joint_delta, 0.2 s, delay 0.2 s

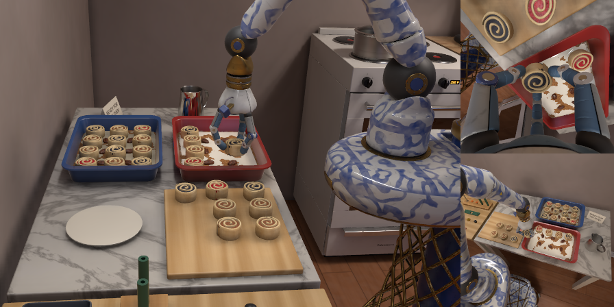R joints 7 24 -9 122 6 35 37, 425 -101 107, 0 0 -100, 54 -84 0, 43, tips 0 -30 146, 25 15 146, -26 15 146. Torso joints 551. Base. Camera 626 1088 631, -14 -90 -41, -99 14 5

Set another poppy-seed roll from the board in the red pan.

R585505492538506460400497t500501499i499499500m501499499 B500500500
